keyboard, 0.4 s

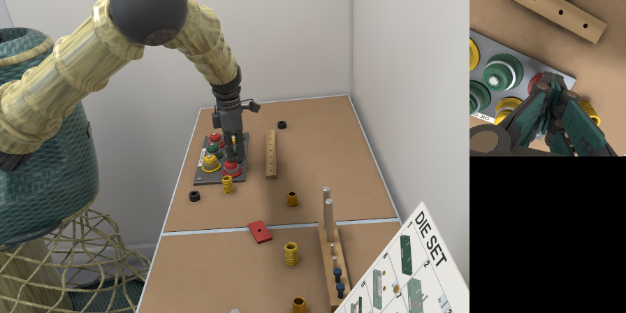R -76 607 1092, -1 100 0, 9 0 -100, 0. Base. Camera 676, -6 49 87, 99 13 0

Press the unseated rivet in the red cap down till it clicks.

> r5
